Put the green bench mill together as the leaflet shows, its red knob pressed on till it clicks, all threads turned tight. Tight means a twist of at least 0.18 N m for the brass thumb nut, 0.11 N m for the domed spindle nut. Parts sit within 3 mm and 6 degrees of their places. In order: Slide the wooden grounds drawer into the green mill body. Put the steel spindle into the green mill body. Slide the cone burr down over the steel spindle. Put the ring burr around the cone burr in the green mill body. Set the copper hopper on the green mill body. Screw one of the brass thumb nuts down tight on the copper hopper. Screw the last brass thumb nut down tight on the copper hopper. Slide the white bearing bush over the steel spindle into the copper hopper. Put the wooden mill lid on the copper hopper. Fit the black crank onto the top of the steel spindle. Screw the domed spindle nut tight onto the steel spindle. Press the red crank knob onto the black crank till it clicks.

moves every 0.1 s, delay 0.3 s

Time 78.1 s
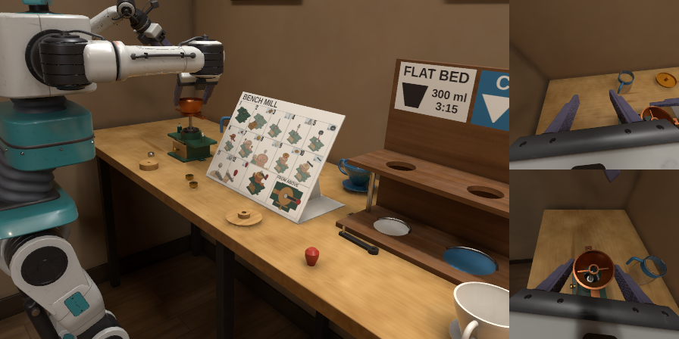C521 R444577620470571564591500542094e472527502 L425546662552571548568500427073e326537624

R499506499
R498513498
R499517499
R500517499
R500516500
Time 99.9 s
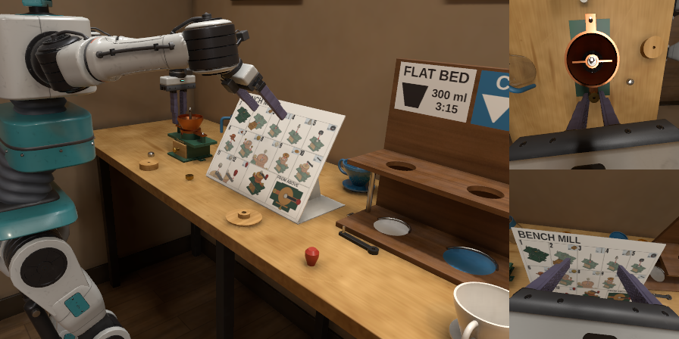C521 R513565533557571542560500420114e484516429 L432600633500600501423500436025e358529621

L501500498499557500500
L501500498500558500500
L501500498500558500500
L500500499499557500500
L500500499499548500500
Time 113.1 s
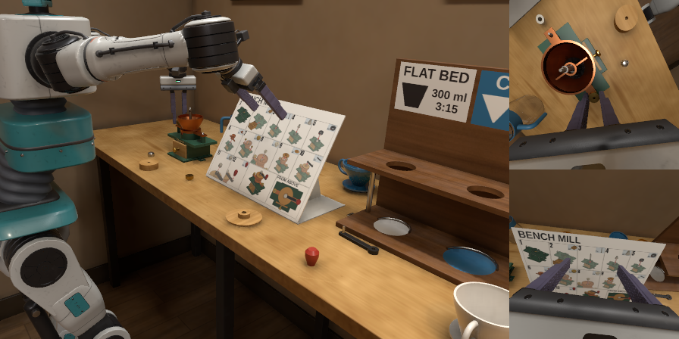C521 R513565533557571542560500420114e483515429 L432600633500600501401500486025e358529621

L501501499500557500500
L500501499500548500500
L500501499500526500500
L500501499500508500500
hold
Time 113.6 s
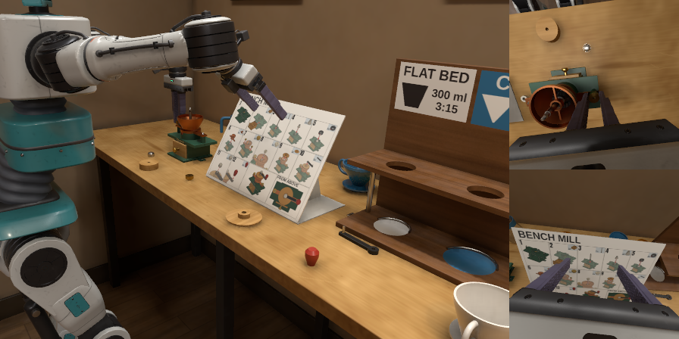C521 R513565533557571542560500420114e483515429 L432600633500600500442500581024e358529621

hold
L500501499500500500510
L500501499500500500508
hold
hold
L500500501500490500500
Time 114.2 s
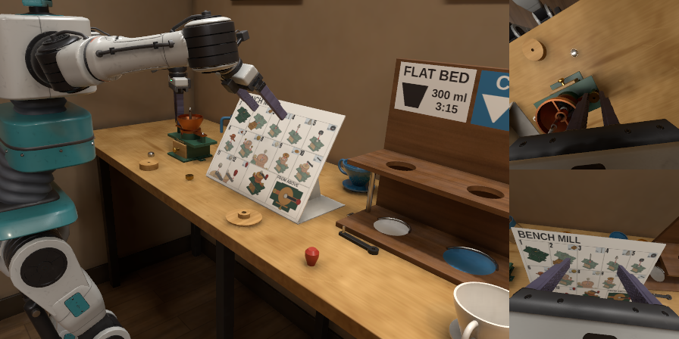C521 R513565533557571542560500420114e483515429 L432600633500600500463500593024e358529621

L500499501500468500500
L500499500500450500500
L500500500500444500500
L500500500500443500500
L500500500500443500500
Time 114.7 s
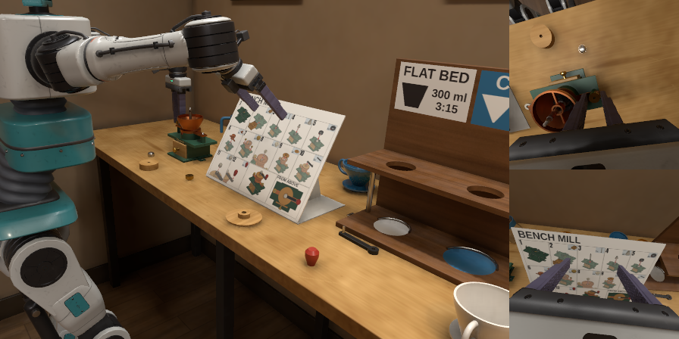C521 R513565533557571542560500420114e483515429 L432600633500600500435500576032e358529621

L500500500500443500500
L500500500500443500500
L500500500500443500500e501496500
L500500500500443500500
L500500500500443500500
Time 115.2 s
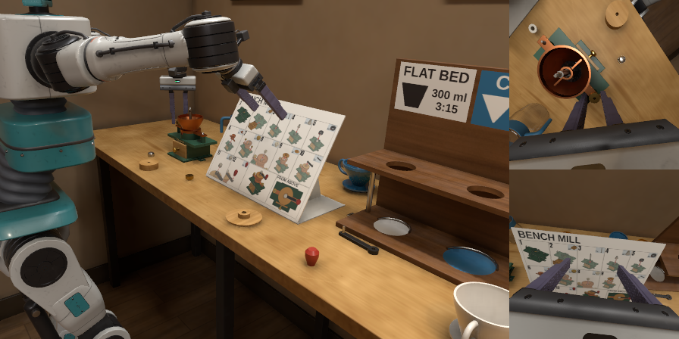C521 R513565533557571542560500420114e483515429 L432600633500600501402500478032e358529621

L500500500500443500500
L500500500500443499500
L500500500500443499500
L500500500500443500500
L500500500500443500500
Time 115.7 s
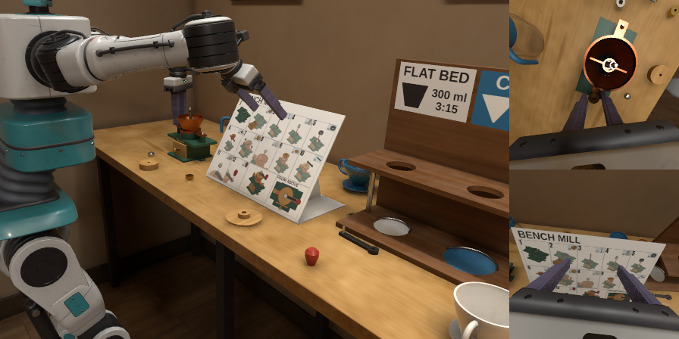C521 R513565533557571542560500420114e484515429 L432600633500600500474500403032e358528621

L500500500500443500500
L500500500500443500500
L500500500500443500500
L500500500500443500500e499498500
L500500500500452500467
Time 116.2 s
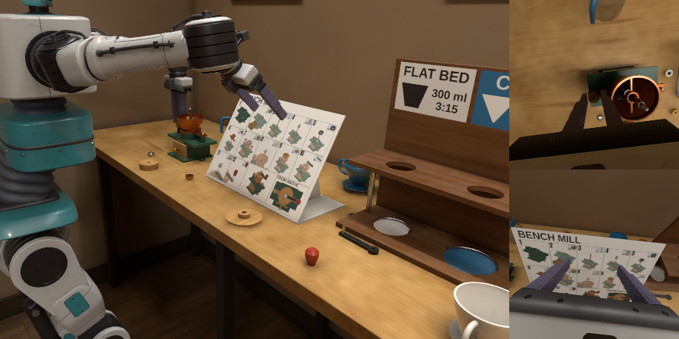C521 R513565533557571542560500420114e484515429 L432600633500600500574500432032e358529621

L500500500500475500500
L500500500499493500500
hold
hold
hold
